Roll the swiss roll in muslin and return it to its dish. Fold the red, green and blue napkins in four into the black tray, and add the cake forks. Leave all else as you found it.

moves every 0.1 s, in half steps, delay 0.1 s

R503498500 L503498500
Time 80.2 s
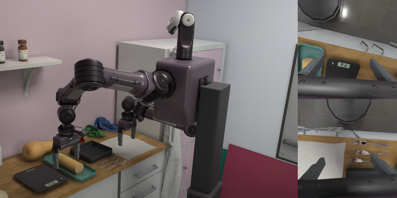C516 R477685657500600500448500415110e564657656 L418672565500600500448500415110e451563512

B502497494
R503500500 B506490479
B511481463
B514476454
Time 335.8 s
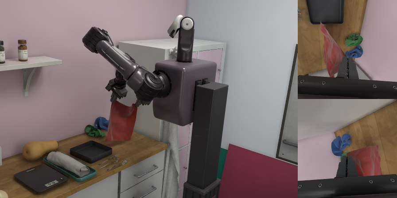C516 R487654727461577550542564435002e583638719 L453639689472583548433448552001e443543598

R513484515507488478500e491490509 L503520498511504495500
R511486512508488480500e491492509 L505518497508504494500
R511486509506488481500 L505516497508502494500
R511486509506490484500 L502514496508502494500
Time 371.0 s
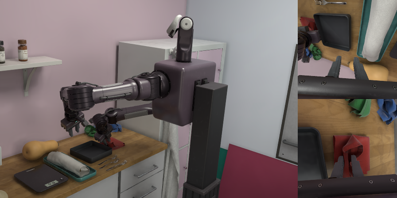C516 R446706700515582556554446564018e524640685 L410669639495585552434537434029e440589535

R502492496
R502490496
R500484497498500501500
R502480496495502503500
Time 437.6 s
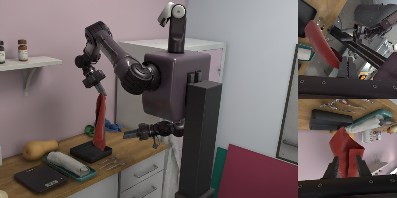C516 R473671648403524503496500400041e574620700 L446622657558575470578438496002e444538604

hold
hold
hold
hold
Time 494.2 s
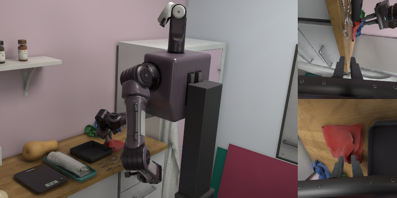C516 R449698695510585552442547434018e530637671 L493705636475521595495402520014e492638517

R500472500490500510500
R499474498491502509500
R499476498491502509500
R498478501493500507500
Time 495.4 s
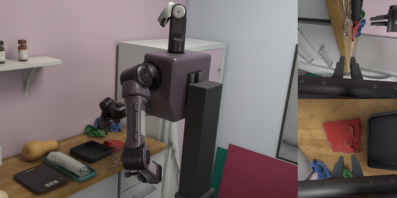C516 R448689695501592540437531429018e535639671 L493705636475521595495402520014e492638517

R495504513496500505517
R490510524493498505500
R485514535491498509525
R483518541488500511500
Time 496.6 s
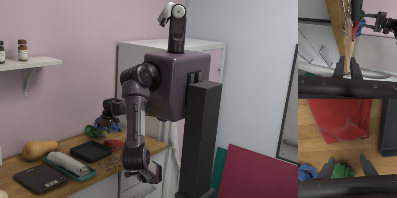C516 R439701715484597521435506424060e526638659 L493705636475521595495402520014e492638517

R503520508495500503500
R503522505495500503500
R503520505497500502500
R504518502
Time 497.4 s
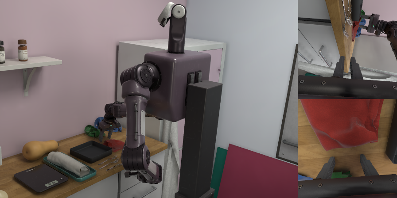C516 R440710717482597516435500424060e524637659 L493705636475521595495402520014e492638517

R508506494
R511504492
R513500491
R515498490
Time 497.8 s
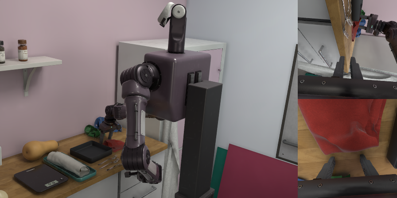C516 R441711716481597516435500424060e525638658 L493705636475521595495402520014e492638517

R515498490
R516500489
R514498488
R515498487
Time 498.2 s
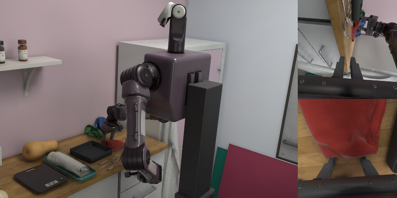C516 R444711714482597516435500424060e528640656 L493705636475521595495402520014e492638517

R517498486
R517500486
R517498486
R519498485
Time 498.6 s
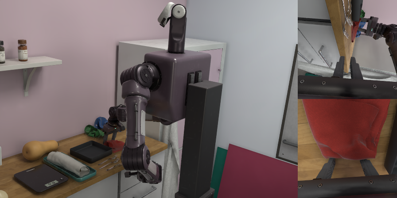C516 R447711711482597516435500424060e532642654 L493705636475521595495402520014e492638517

R519498485501500502500
R520500483
R520500483
R520498483
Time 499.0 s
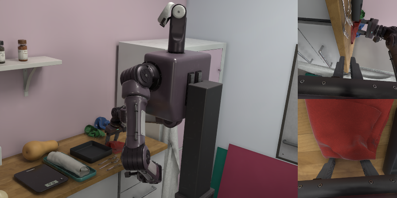C516 R451711707481597516435500424060e537645650 L493705636475521595495402520014e492638517

R521498485501500502500
R523500484
R522498482
R522498482
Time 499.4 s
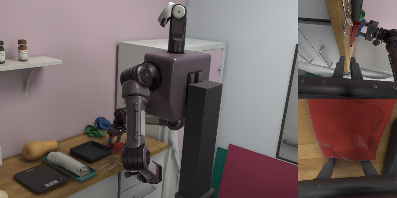C516 R455711704480597517435500424060e542647647 L493705636475521595495402520014e492638517

R520500483501500502500
R520500483
R522498482
R522498482
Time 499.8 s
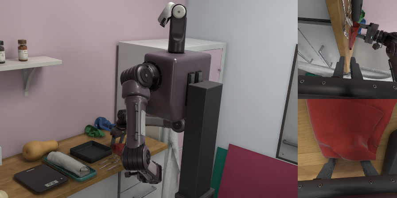C516 R460711700479596517435500424060e547648644 L493705636475521595495402520014e492638517

R520498483501500502500
R520500483
R520500483
R519498485501500502500
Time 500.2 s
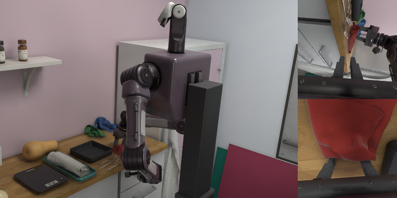C516 R464711697479596518435500424060e552649641 L493705636475521595495402520014e492638517

R519498485
R519500485
R519500485503500500500
R517500486
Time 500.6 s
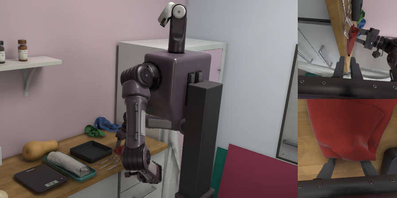C516 R468711693478596518435500424060e557649639 L493705636475521595495402520014e492638517

R517498486
R518498487
R518500487
R517500486501500502500
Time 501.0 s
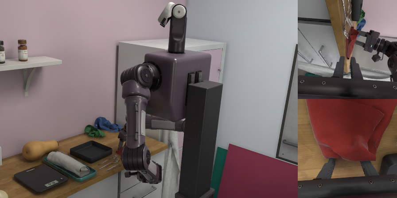C516 R472711690478596519435500424060e561649637 L493705636475521595495402520014e492638517

R517498486
R517498486
R517500486
R515500487
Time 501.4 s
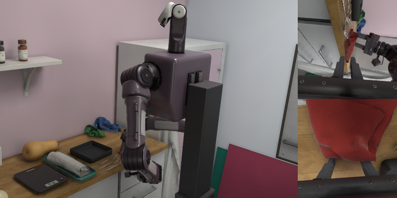C516 R475711688477595520435500424060e566649635 L493705636475521595495402520014e492638517

R514498488501500502500
R513498491
R513500491
R508500494
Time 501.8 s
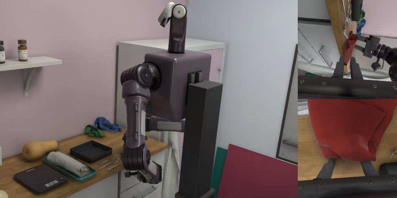C516 R478711685477595520435500424060e569648633 L493705636475521595495402520014e492638517

R505500497
hold
hold
hold
R502498496500498500500
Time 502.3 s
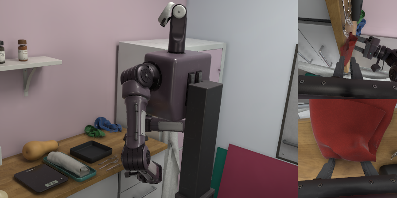C516 R479711684477595520435500424060e570648632 L493705636475521595495402520014e492638517

R504498495500496500500
R505498494502494499500
R507498493502494499500
R507500493502492499500
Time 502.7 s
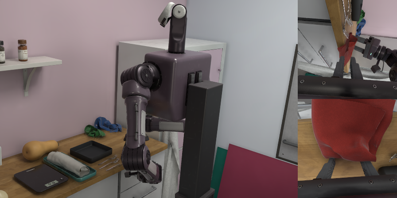C516 R480711683476595520438501422060e571648632 L493705636475521595495402520014e492638517

R509500491502492499500
R509498491503492498500
R509498491503490498500
R509500491502492499500
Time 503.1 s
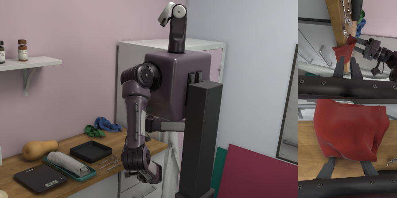C516 R481711682477595520443504418060e574648633 L493705636475521595495402520014e492638517

R509500491502494499500
R505500494502494499500
R504500495
R503500498500498500500
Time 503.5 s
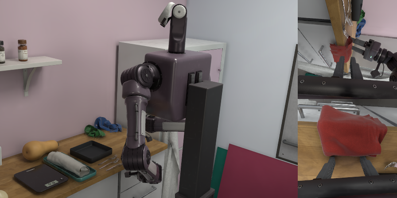C516 R482711680476595520447505415060e576647633 L493705636475521595495402520014e492638517

hold
R498498501
R497496502
R493492507
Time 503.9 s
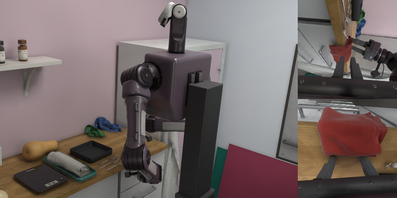C516 R482711680476595520447505415060e576647633 L493705636475521595495402520014e492638517

R490488510
R488486511
R488484511500500500496
R488480514501500502500
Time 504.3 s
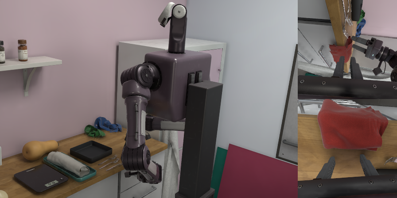C516 R479708683476595520447505415060e574648635 L493705636475521595495402520014e492638517

R488476514502502503493
R487468516503502505500
R485462520505502507500
R486458525506504508500
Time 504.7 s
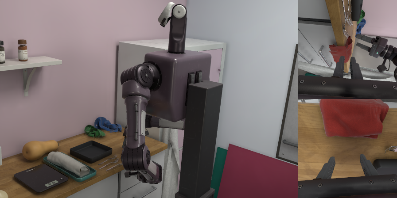C516 R476702686474594522447505416060e572648637 L493705636475521595495402520014e492638517

R485456528507504510500
R485456528507504510500
R484460526507504510493
R484466526505504511500
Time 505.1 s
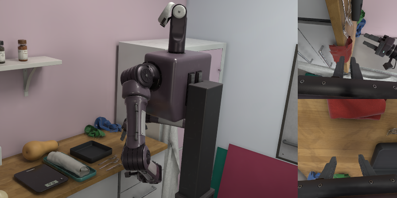C516 R472692693467590528443505418047e570649641 L493705636475521595495402520014e492638517

R482472527504504509493
R481478525506504508500
R478482525504504509496
R478486528503506508500
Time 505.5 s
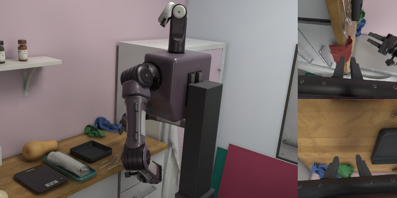C516 R468688698463587532441504419036e568649641 L493705636475521595495402520014e492638517

R475486530503506508500
R475486530503504508500e467502494
R476488529503504508496
R480490524503504508500
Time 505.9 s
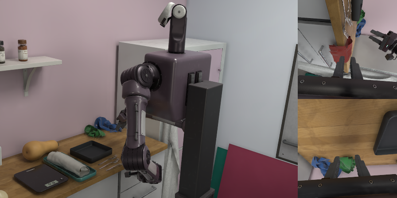C516 R461685706458584535437501422032e560649640 L493705636475521595495402520014e492638517

R483490521503504508500
R488494514
R492496510501502502500
R498496504501502502500
